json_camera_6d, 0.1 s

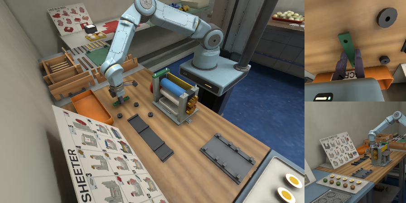R -168 -3 748, 6 71 71, 60 54 -59, 19. Base. Camera 539, -6 -71 -70
{"arm": {"position": [-0.168, -0.003, 0.748], "rotation": [0.798, -0.459, 0.392, 0.600, 0.539, -0.591], "gripper": 0.019}, "base": [0.000, 0.000, 0.000]}

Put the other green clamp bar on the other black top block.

{"arm": {"position": [-0.159, -0.030, 0.715], "rotation": [0.797, -0.459, 0.392, 0.600, 0.539, -0.590], "gripper": 0.000}, "base": [0.000, 0.000, 0.000]}
